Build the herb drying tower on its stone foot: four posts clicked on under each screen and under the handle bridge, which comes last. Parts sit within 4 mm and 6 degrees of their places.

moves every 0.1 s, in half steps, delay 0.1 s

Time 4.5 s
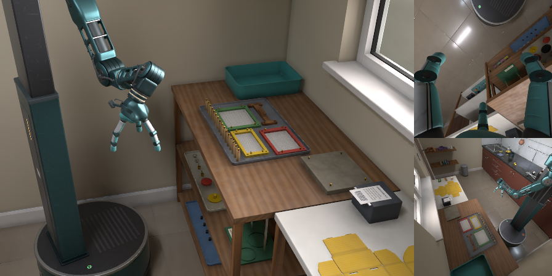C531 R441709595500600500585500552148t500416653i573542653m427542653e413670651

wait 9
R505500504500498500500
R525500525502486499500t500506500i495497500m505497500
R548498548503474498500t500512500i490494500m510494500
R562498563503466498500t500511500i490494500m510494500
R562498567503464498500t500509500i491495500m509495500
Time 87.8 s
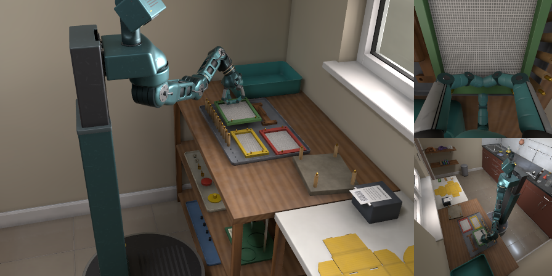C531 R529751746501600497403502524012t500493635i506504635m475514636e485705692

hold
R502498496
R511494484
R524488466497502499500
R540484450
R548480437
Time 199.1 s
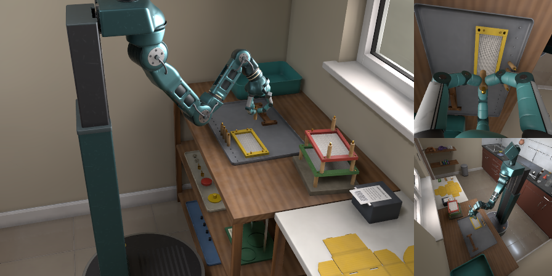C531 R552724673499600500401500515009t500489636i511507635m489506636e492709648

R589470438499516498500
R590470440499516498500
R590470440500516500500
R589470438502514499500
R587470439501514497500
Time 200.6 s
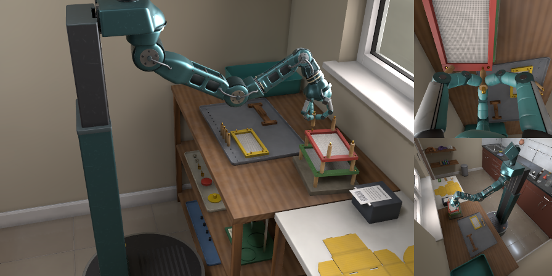C531 R600712639500600500408500539009t500489636i511507635m489506636e525682634

R502510499501500502500
R503520501502500503500
R503526501
R502526499501500502500
R499528498
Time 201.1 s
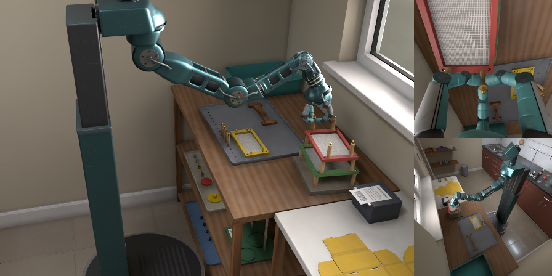C531 R600716639498600501408498539009t500489636i511507635m489506636e525682634

R500528500
R498528501
R498534501t500517486i476487478m524487476
R500534500
R500530500
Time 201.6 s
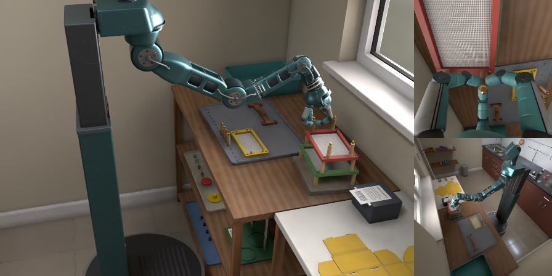C531 R600718639500600501408499539009t500488635i512507635m489507635e524683633

R500514500
R500498500
R500494500
hold
hold
hold
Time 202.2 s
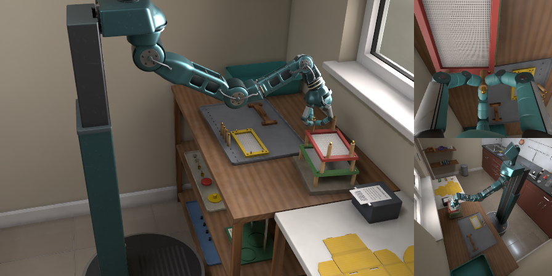C531 R600718639498600501408497539009t500489635i511507635m489506636e524683633

hold
hold
R500500500t500509493i487492490m514492490
R500502500t500500501i499500500m501500500
Rt500499500i501500500m499500500
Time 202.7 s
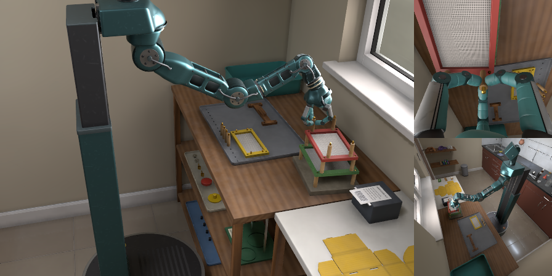C531 R600717639498600501408498539009t500489636i511507636m489506636e524683633

R500498500t500498500i501501500m499501500
R498476501t500498499i502501499m498501499
R497452502t500497499i502501499m498501499
R487448506500502500500t500491500i508505500m493504500
R473462510500504500500t500488501i509505501m491505501
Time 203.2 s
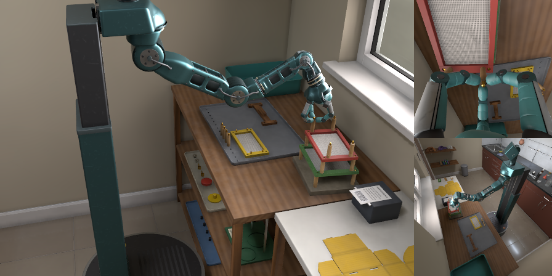C531 R600713639498600501408498539014t500485636i514508635m487508636e525681634

R444474520500508500500
R420484530500510500500
R416508531500512500500m498501500
R425534527500512500500
R427558526500514500500
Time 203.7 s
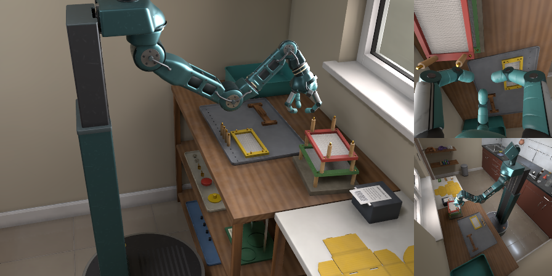C531 R585707645500600501411499546035t500473637i522513636m478513637e519689638

R423570528500516500500
R420576530499516498500
R420576530499516498500
R419574529500516500500
R421574528502516499500
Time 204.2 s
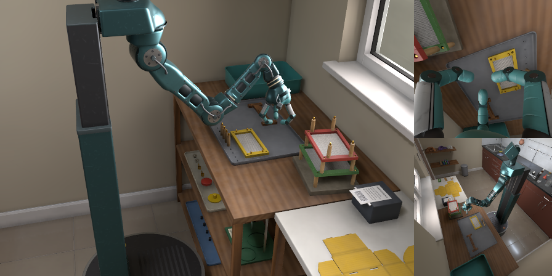C531 R565725652502600501418501558036t500473637i522513637m478513637e501706641

R422576529501514497500
R422576529499512498500
R431570526500510500500
R443562521500508500500
R460554515
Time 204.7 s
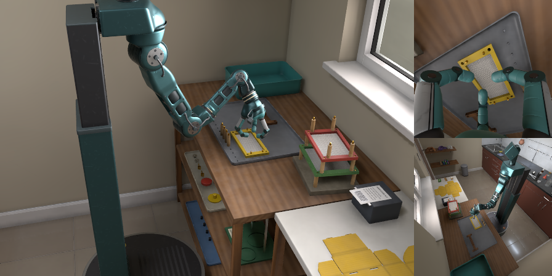C531 R545744660504600501426502567036t500473637i522513637m478513637e481717639

R475544508501502502500
R490526504
hold
R500500500500500500500
hold
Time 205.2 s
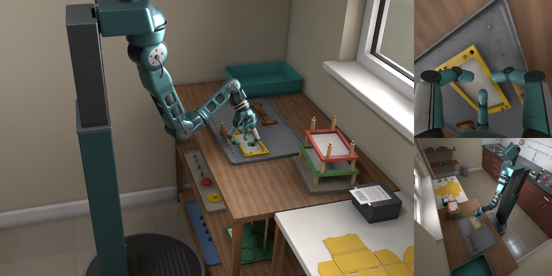C531 R539753662504600501428502569036t500473637i522513637m478513637e475720637

R500502500
R500512500
R500524500499500498500
R500530500
R500530500
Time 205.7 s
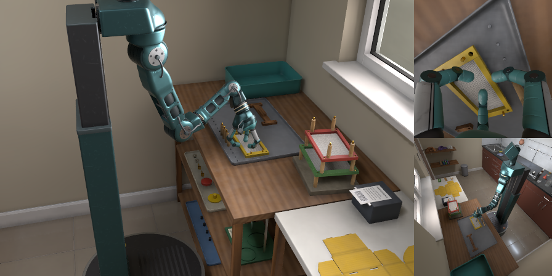C531 R539756662504600501428503569036t500473637i522513637m478513637e474720636

R498518501
hold
R500500500
hold
Rt500504500i498499500m502499500
R500504500t500506500i496497500m504497500
R500508500t500506500
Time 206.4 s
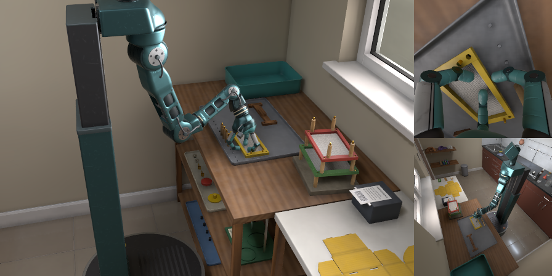C531 R539760662505600501428503569035t500474637i522513636m478513636e473721635

Rt500504500i496497500m504497500
Rt500503500i500500499m504497500
Rt500503500i501500500m504497500
Rt500503500m504497500
Rt500504500m504497500
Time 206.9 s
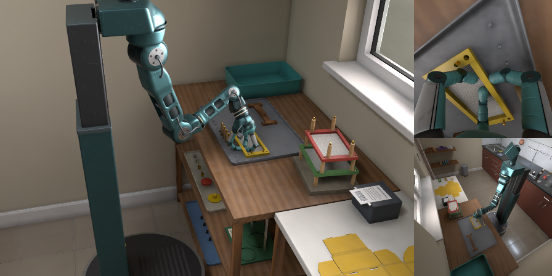C531 R539761662505600501428503569023t500481637i519511636m484509637e473721635

Rt500504500m504497500
Rt500504500m505497500
Rt500504500m505497500
Rt500504500m505497500
Rt500504500m505497500
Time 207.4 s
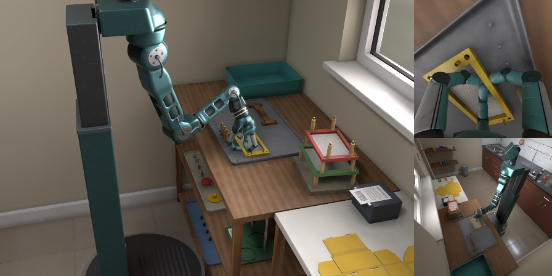C531 R539761662505600501428503569014t500487637i519511637m490506637e473721635

Rt500505500m505497500
Rt500505500
Rt500503500m501499499
Rt500506495i491495495m509495492
Rt500511489i483490488m516491484
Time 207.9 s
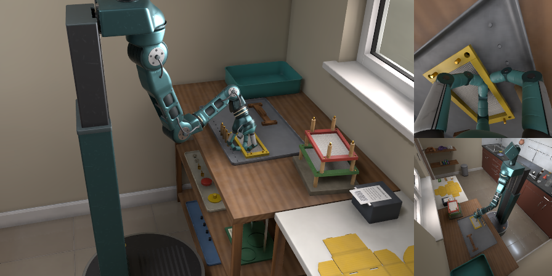C531 R539760662505600501428503569009t500492638i520512637m494504638e473721635

Rt500516485i478487482m522488477
Rt500514487
Rt500515487
hold
R500498500
R500494500
R500486500
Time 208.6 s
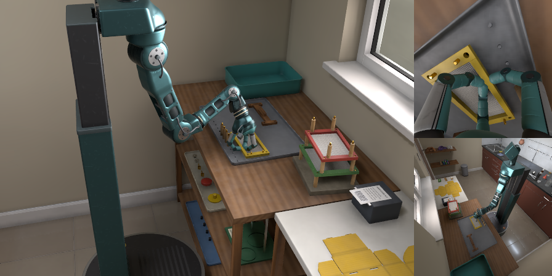C531 R539761662504600501428503569006t500494636i519511636m494503636e473721635

R500478500
R500470500
R500460500
R500458500
R500472500
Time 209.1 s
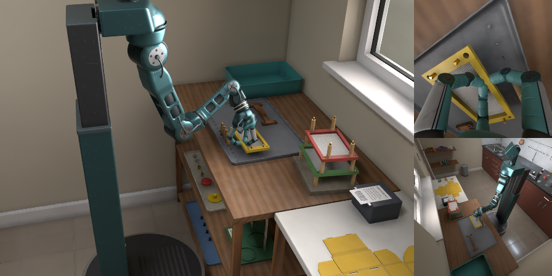C531 R539753662505600501428503569006t500494636i519511636m494503636e474720636

hold
hold
hold
R511484491502500499500
R523468481502502496500
R538454470501502494500
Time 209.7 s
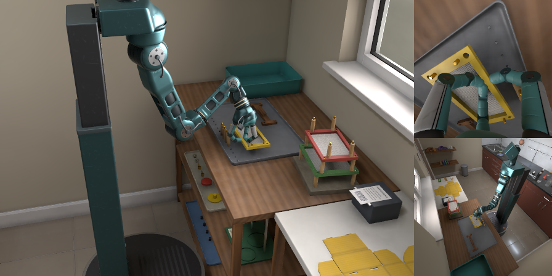C531 R540750662505600501428503569006t500494636i519511636m494503636e476719637

R545446463501502494500
R552438459503502493500
R555434457501504494500
R554432455501504494500
R554430455501504494500
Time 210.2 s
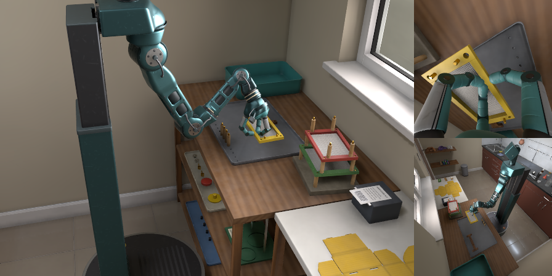C531 R552735652510599503430505571006t500494636i519511636m494503636e486716637

R555430457501504497500
R557430456501504497500
R557432456501504497500
R556434454499506498500
R558436453499506498500
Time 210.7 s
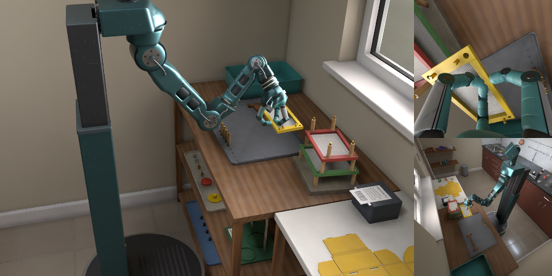C531 R566717640513599503432506573006t500494636i519511636m494503636e502707636

R561442453499506498500
R566462450500506500500
R570480445
R574492441499506503500
R576494440499506503500
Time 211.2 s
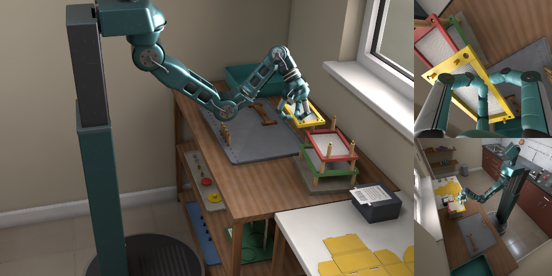C531 R583705626512599502436506577006t500494636i519511636m494503636e517694631

R575496442500506504500
R571496444500504504500
R559500454500502504500
R545506466500502504500
R528514481
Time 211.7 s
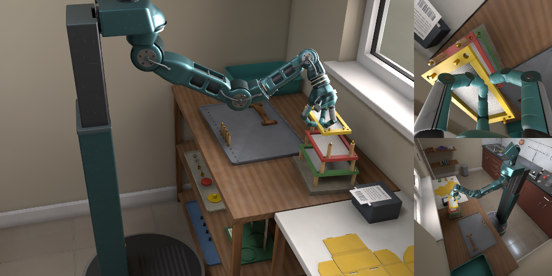C531 R601704611507600502439503579006t500494636i519511636m494503636e528678622

R514520492
R505516497500500500500
hold
R500498500
hold
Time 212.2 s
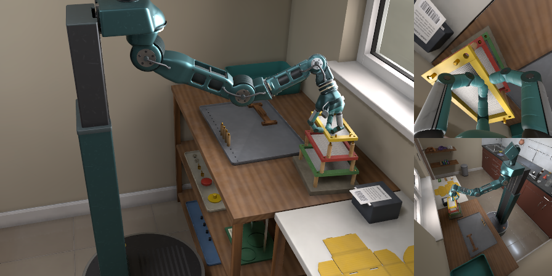C531 R605708608505600502440501580006t500494636i519511636m494503636e530674620

hold
R499506503
R501512502501500497500
R500516500
R500516500
R498512501
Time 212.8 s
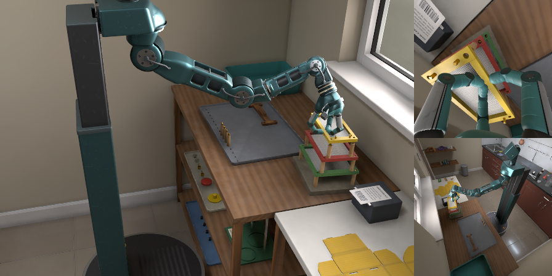C531 R605710609506600502440502580006t500494636i519511636m494503636e529676621

R497510502
hold
hold
hold
R500502500t500508494i488493493m512493491
Rt500500499i499500500m501500500
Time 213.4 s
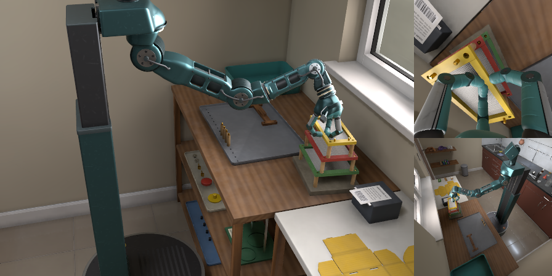C531 R605712609506600502440502580006t500494636i519511636m494503636e529677621

Rt500499500i501500500m499500500
Rt500498500i501501500m499501500
Rt500498500i502501500m498501500
Rt500498500i502501500m498501500
Rt500488501i508505500m490506500
Rt500482500i511506505m486508500
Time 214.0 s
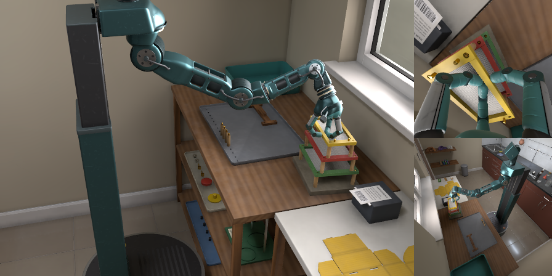C531 R605712609506600502440502580013t500490637i521512636m492505637e529677621

Rt500481500i508504504
Rt500486499i503501501m493504500
Ri498499497
Ri497498497
R500502500501500502500t500499500i496498498
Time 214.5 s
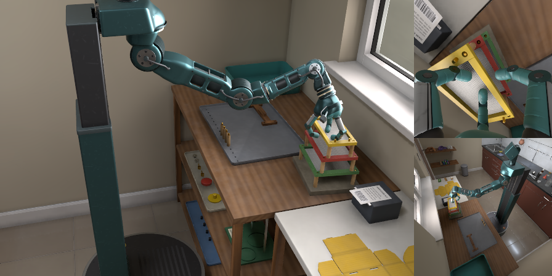C531 R605712609506600502440502580042t500469635i528516638m479512637e529677621

R500502500t500501501i496498500
Rt500503501i496498500
Rt500504501i496498500
Rt500504501
Rt500504501
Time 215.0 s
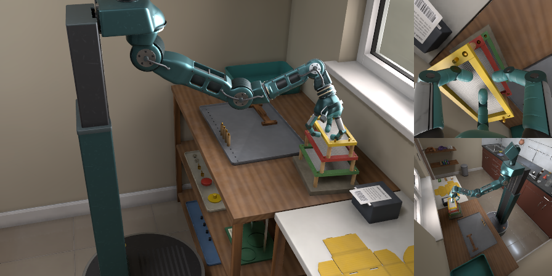C531 R605712609506600502440502580036t500472636i523513637m479512637e529677621

hold
Rt500502500
R500490500
R498470504
R492462510500498500500
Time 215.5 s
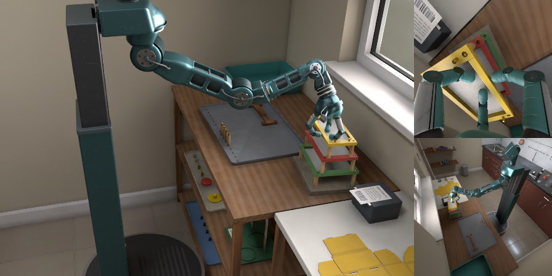C531 R605711609505600502440501580033t500476637i522513637m479512637e529677621

R480468517500496500500
R462482533500492500500
R444492553498488501500
R429502567499484503500
R423510573499480503500
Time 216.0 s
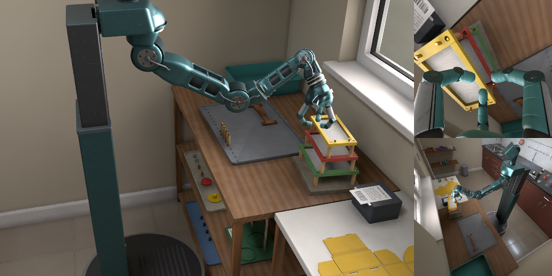C531 R596705618506600502434502575033t500476637i522513637m479512637e526682624

R422520571499478503500
R422528569499476503500
R425534569499474503500
R425536569499474503500
R427536568499472503500
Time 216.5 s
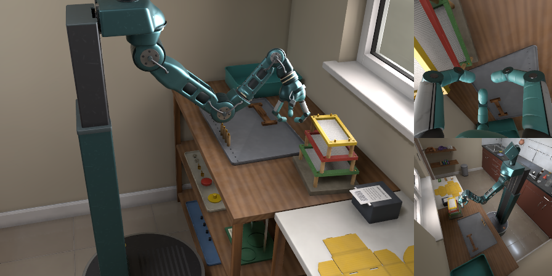C531 R575711637504600502420502560033t500476637i522513637m479512637e513697633

R427538568499472503500
R427538568499472503500
R426536567499472503500
R426536567499472503500
R427536568499472503500
